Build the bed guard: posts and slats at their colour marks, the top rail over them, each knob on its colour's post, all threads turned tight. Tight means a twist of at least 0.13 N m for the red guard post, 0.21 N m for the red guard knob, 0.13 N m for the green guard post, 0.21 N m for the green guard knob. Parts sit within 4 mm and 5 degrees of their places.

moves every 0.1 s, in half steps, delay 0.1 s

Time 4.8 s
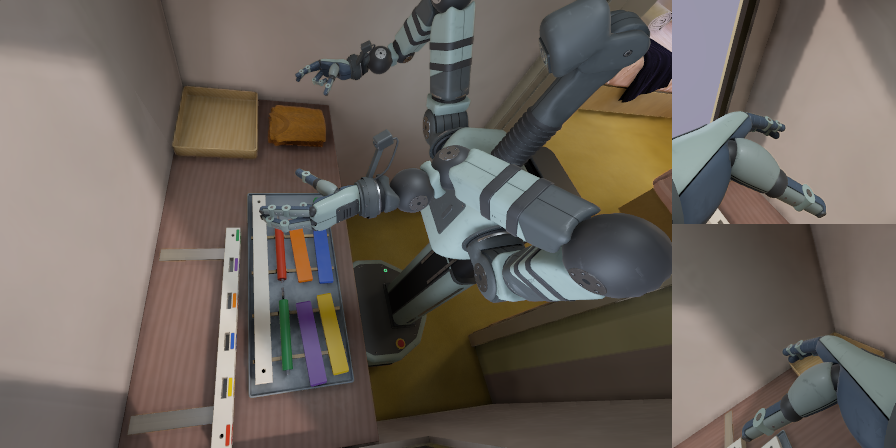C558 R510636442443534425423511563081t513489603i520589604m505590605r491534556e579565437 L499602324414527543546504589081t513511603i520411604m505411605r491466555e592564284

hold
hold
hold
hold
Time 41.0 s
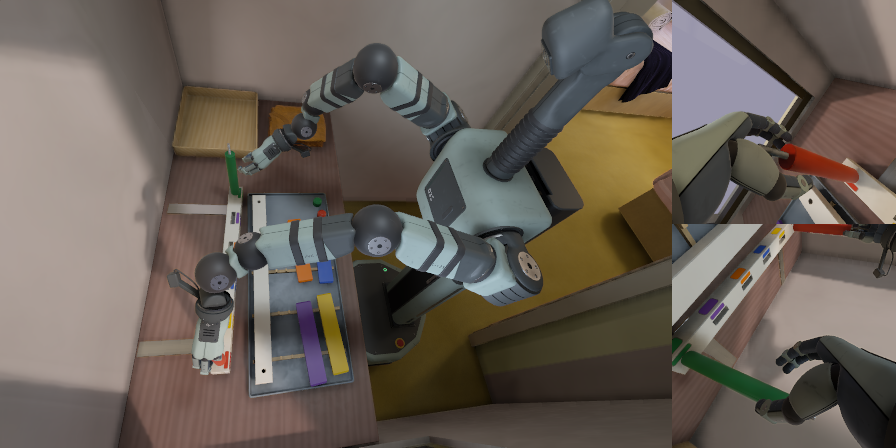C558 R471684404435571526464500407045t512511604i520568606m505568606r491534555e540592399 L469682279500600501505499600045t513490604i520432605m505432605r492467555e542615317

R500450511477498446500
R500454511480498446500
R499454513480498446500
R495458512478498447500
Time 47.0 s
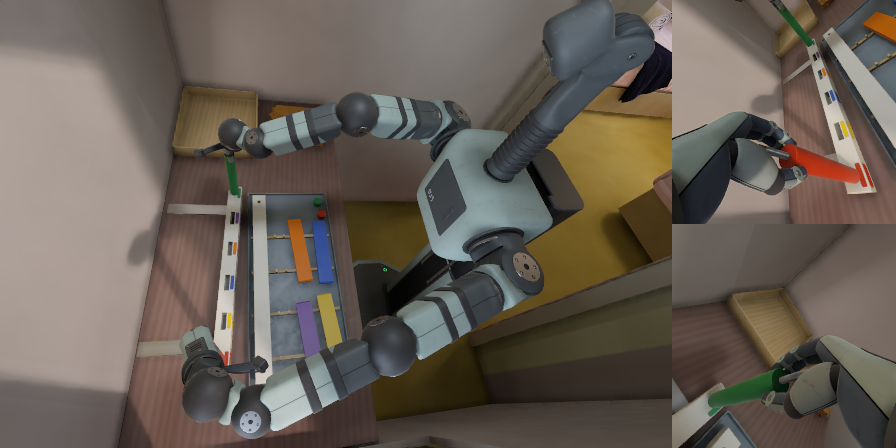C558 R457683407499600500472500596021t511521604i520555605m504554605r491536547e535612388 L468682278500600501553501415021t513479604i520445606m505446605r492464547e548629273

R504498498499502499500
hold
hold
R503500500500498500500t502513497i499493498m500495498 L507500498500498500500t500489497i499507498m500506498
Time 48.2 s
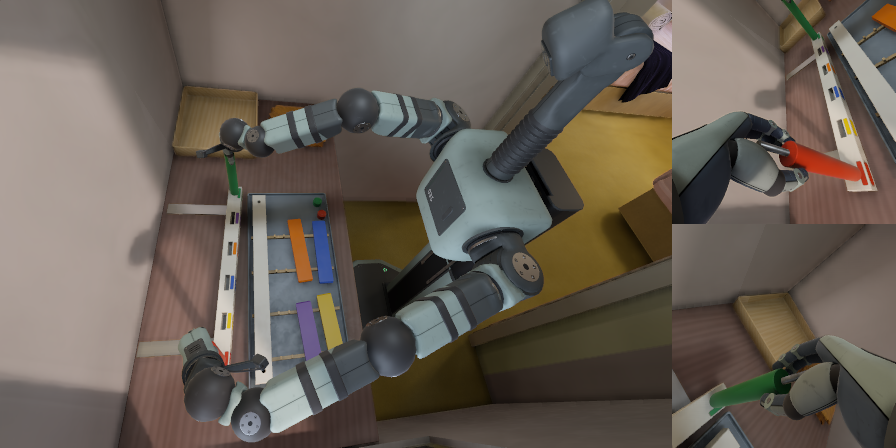C558 R457684407500600499461500592029t511517605i520559606m504558606r491536547e535610388 L468682277499600500561501421029t512482604i520440606m505441606r492464547e548629273

R504498504500450500500i500504500m501505500r500498506 L509494508501454499500t500503500i500496499r500502506
R504498504500446500500t501500500r500499505 L507492501500448500500m501499500r500501505
R504498504500442500500 L506496500499446501500r500500504
R501498501497434500500m500499500r500500502 L504502501500440500500r500500502
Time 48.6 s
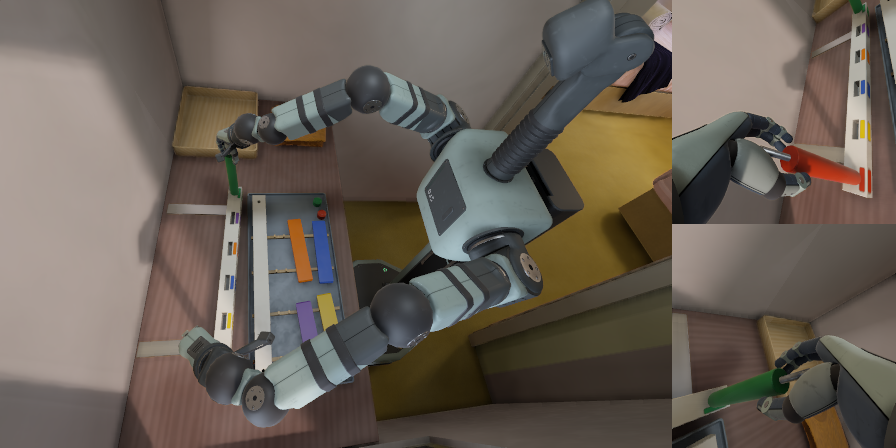C558 R457683407500600500430500572039t512514604i520565606m505565605r491533554e538599392 L468682278500600501584501445039t512486604i520435605m505436605r492466554e547611281

R500500500499412499500 L503502500500422500500r500500501
R501500501500392500500e500476562 L503500500499404499500
R504498504499384501500 L504498501499396499500
R503498503497382500500 L504498504500392500500
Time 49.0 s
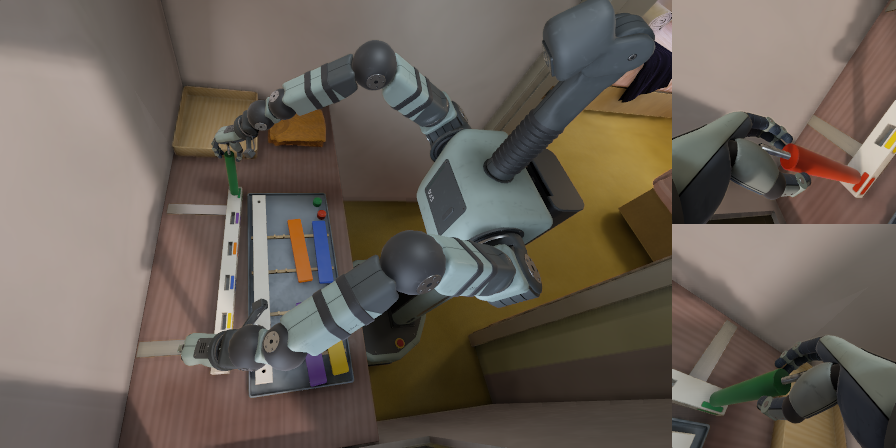C558 R457683406500600500401500513038t513514604i520565606m505564605r491533555e540591402 L468682278500600501600500502039t512486604i520435605m506436605r492466555e548597296

R500498503499380501500 L503500503500392500500
R500500500500382500500 L501502501500394500500
R503502500500390500500 L501504501501402499500
R504502498500400500500e472616586 L503502500501410499500
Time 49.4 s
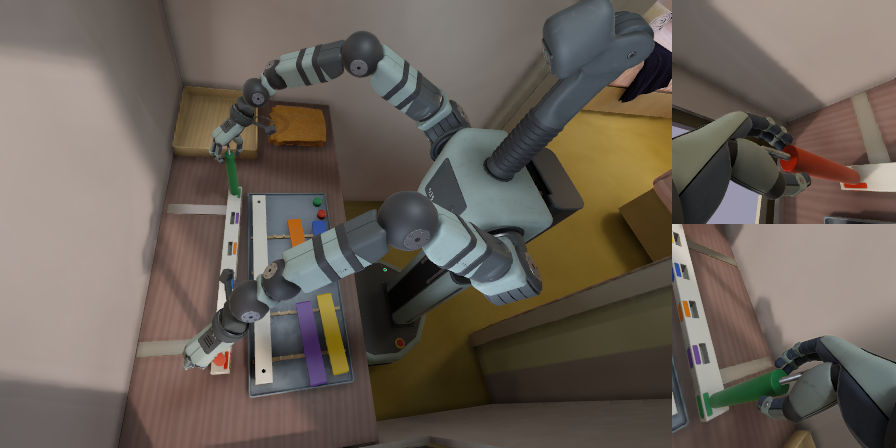C558 R457682407500600499418499443038t513514604i520565606m505564605r491533555e536598420 L468682278499600501577500564039t512486604i520435605m506436605r492466555e548596312

R506500500500412500500e480626574 L503500497500410500500
R504494504501430501500 L503500497500406500500
R506496505501452501500 L504500498500410500500
R507498501500478500500 L506502500503426500500e476626475
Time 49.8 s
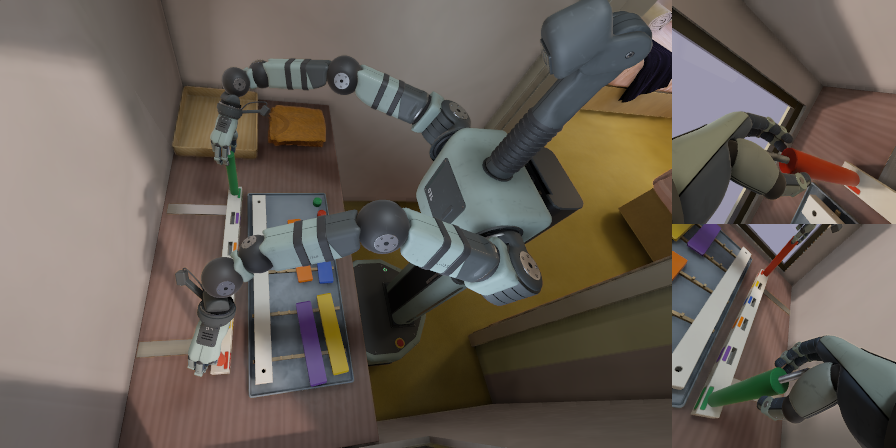C558 R457682408499600499472499404038t513514604i520565606m505564605r491533555e531621433 L468682278499600501512499599039t512486604i520435605m506436605r492466555e543610316

L507502501501452499500
L510498498499478499500
L511496500
hold
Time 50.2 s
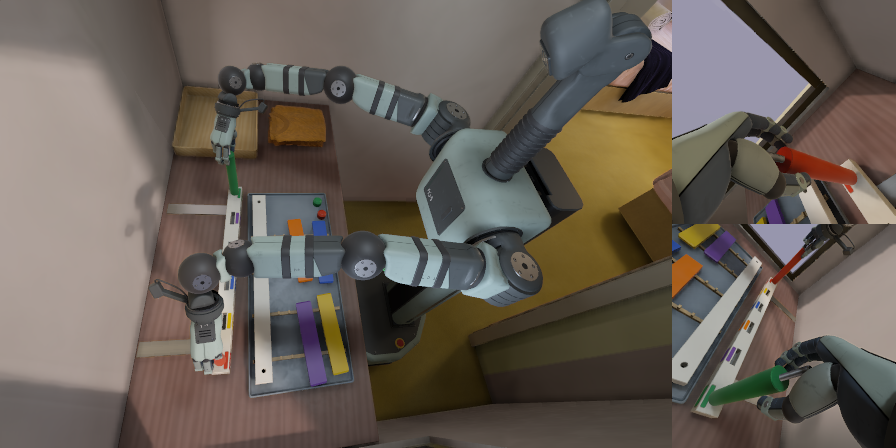C558 R456682408500600498477498403038t513514604i520565606m505564605r491533555e531627433 L468683278500600501482499598038t512486604i520435605m506436605r492466555e540629312

hold
hold
R507500495
R510498493 L510500495
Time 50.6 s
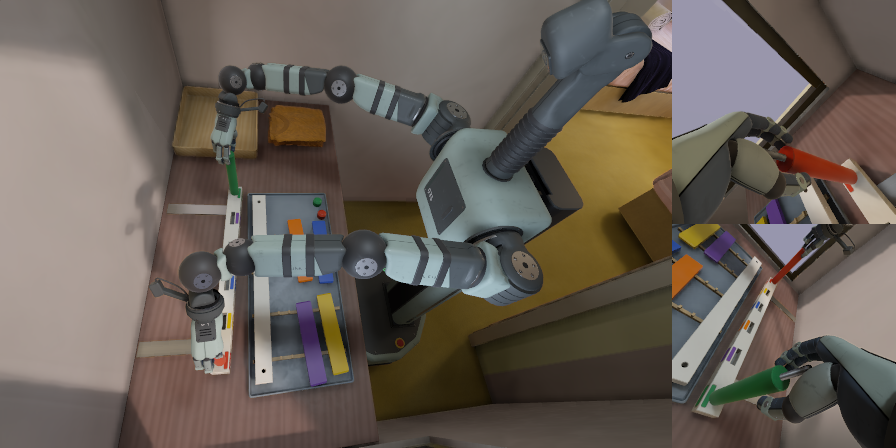C558 R457682408500600498477498403038t513514604i520565606m505564605r491533555e531627433 L468683278500600501482499598038t512486604i520435605m506436605r492466555e540629312

hold
R510496495 L510498498
hold
hold
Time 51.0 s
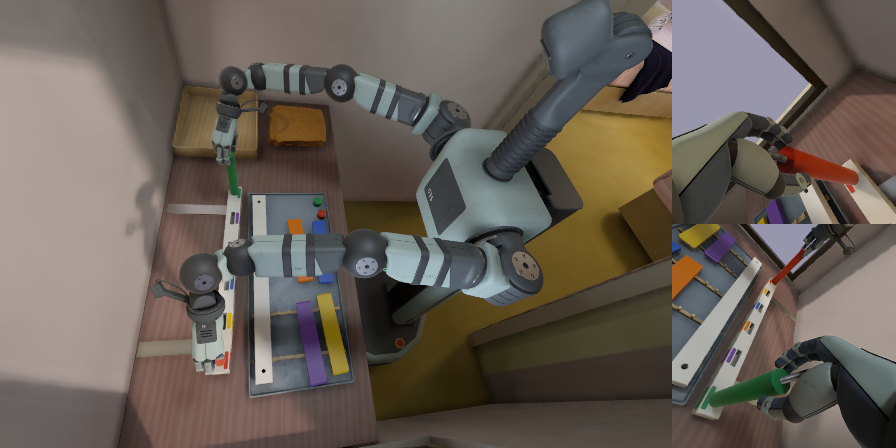C558 R457682407500600498477498403038t513514604i520565606m505564605r491533555e531626433 L469683278500600501482499598038t512486604i520435605m506436605r492466555e540628312

Ri500499500 Lm500501500
Rt500503500i500496500m500496500 Lt500496500i500503500m500504500
R506498497t500505500i500494500m500495500 Lt500495500i500504500m500505500
Ri500494500m500495500 Lm500505500
Rt500504500i500494500m500495500 Lt500496500i500504500m500505500
Rt500503500i500494500m500495500 Lt500496500i500504501m500505500
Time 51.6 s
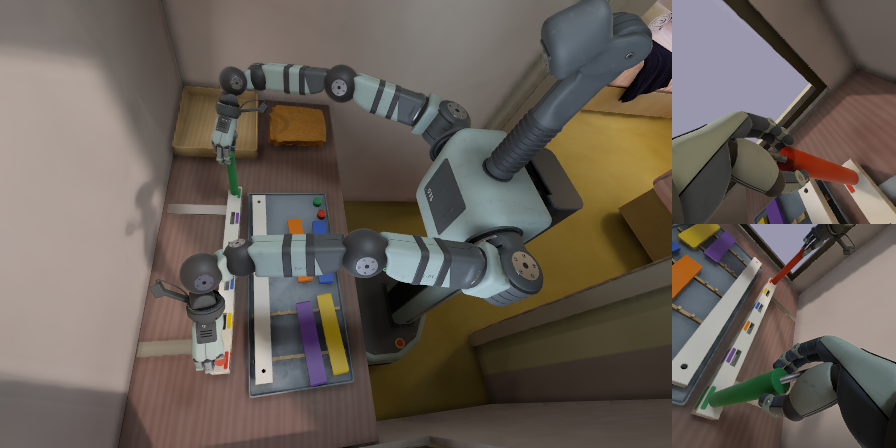C558 R457683407500600498477498403029t513518604i520559606m505560605r491533555e531626433 L468683278500600501482499598031t512482604i520438605m506441605r492466555e540628312

Rt500503500i500494500m500495500 Lt500501500m500505500
Rt500499500i500499499m500495500 Li500504500m500501500
Rt500504499i499496499m500498499 Li500506500
Rt501512498i499493498m500495498r500501498 Li500506500
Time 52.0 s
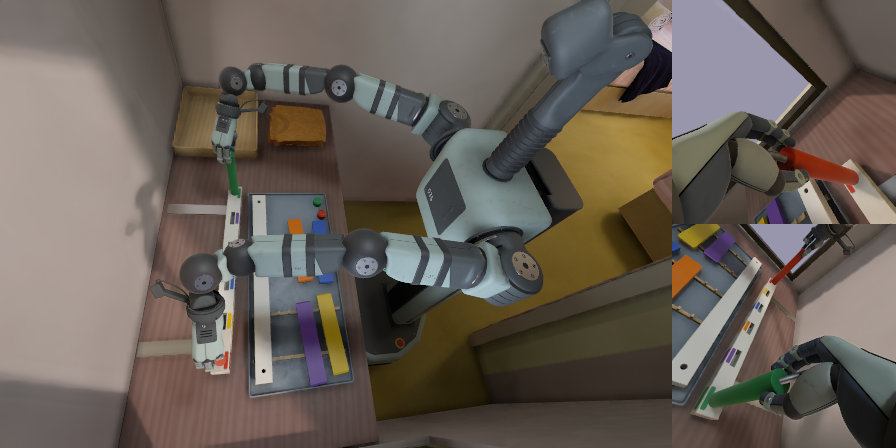C558 R457682407500600498477498403024t513519604i520556606m505555606r491533555e531626433 L468683278500600501482499598027t512483604i520442606m506444606r492466555e540628312

Rt502518495i499490497m500493496r500500497 L508498500i500506500
Rt501514497i499492498m500495498 Li500506500
Rt501514497i499491498m500493498r500500498 Lt501494499i499503499m500503499
Rr500500498 Lt501489498i499505498m499505498r500500498
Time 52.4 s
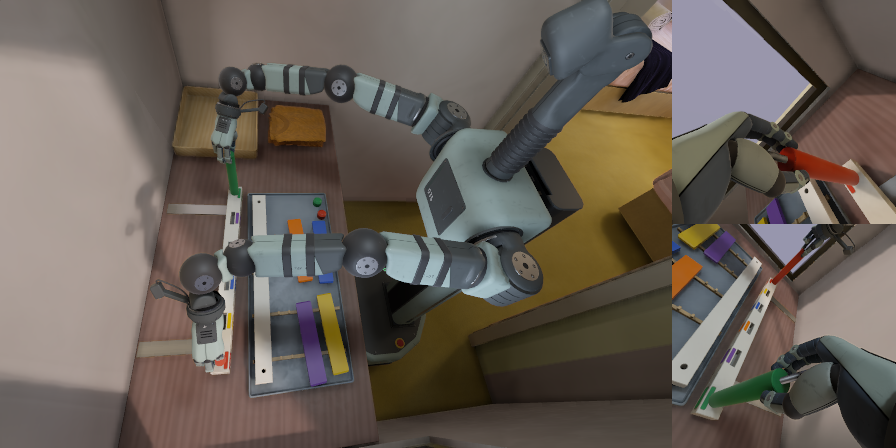C558 R457683407500600498477498403022t513521604i521555605m505555605r491534552e531626433 L469683278500600501482499598025t512483604i521448606m506444606r492466555e540628313

Rt501515496r500500498
Ri498491497m499493497r500500498 Lt501489498i499506498m500505498r500500498
Rt501516496r500501498 Lt501488498i498507498m500506498r500500498
R506498497i498490497r500501498 L508498500t501487497i498508497r500500498
Rt502517495m500492497r500501498 L510498501r500500498
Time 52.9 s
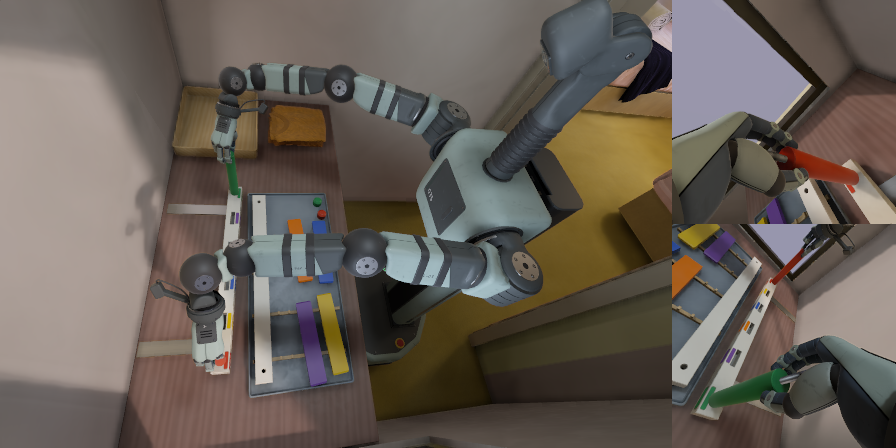C558 R457683407500600498477498403021t513521604i521554606m505555605r491534550e531626433 L469683278500600501482499598022t513481604i520448606m505446605r492466553e540628313

R506498497 Lr500500498
Rt502519494i498489496r500501499 Lt501485496m500507497r500500498
R507498495501512501500m500491496r500501499 L507498498501512501500t501484496i498510497m500508497r500500498
R505498494500534500500t502520494 L507498498501534501500t501482495i498511496m500509496r500499498
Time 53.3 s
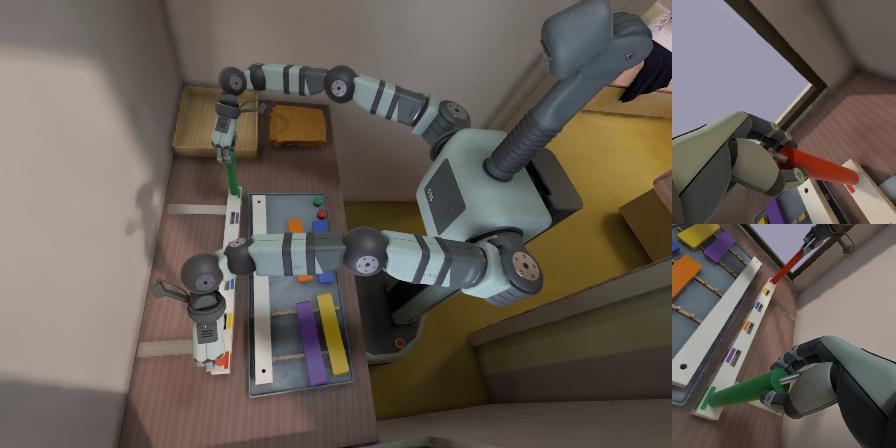C558 R457683407500600498477498403021t513521604i521554606m505554605r491535548e531627433 L469683278500600501482499598021t513480604i520448605m505446605r492466550e540627313

R507498493500554500500 L507498498500554500500t500485496i499509497m500507497r500499498
R507498495500568500500 L507498498499568499500t500487497i499508497m500506498
R506498497500576500500 L507498498500576500500t500484496i498510497m499508497r500499499
R506498497500588500500 L506498497500586500500t501482495i498510496m499509496r500499499
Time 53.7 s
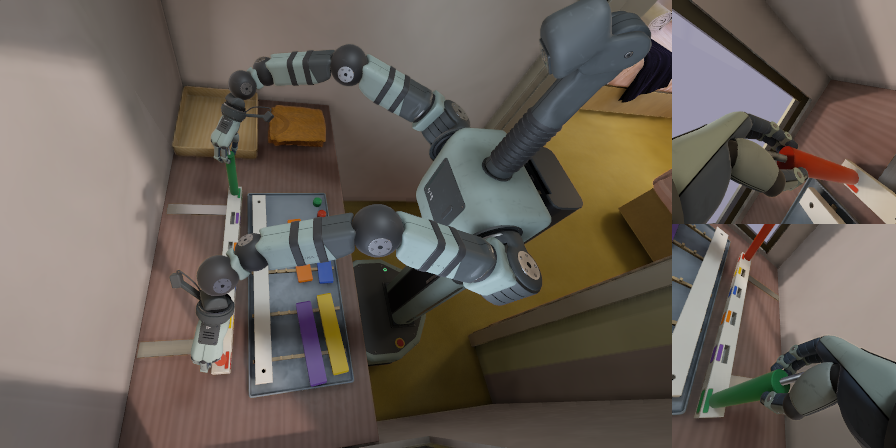C558 R457683406500600499446499416021t512520604i521553605m505554605r491536547e533609429 L469683278500600501517499599021t513480604i521448605m506446605r492465548e543611316

R504498496500598500500 L506498497500598500500
R503498497501604501500 L506498497501604501500m500509497
R503498497501608501500 L503498497501608501500t500482495i498510497
R504498496500608500500 L501498496501608501500
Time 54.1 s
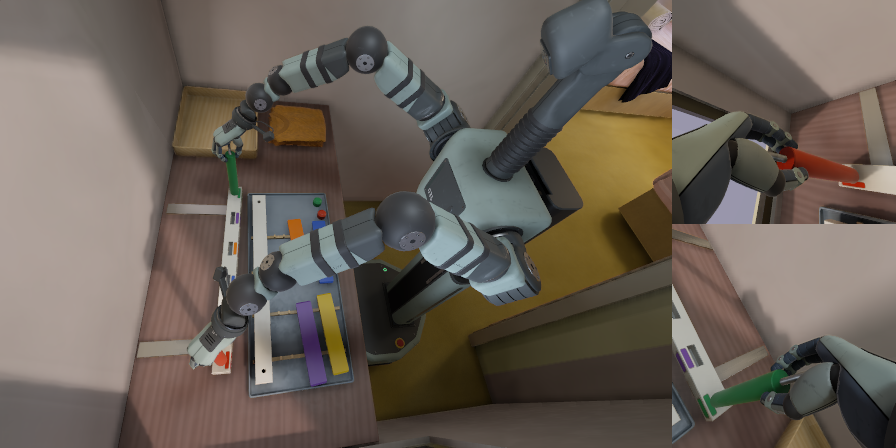C558 R457683407500600499405500469021t512520604i521553605m505554605r491536547e538593416 L469683279501600501575499566021t513480604i521448605m505446605r492464547e548596311

R503500497500608500500t504521493i498490497m499492497 L501498496501608501500
R501498496500608500500 L503498494500606500500
R503498494500608500500 L503498494499606501500
R503498497500602500500 L504500496499602501500
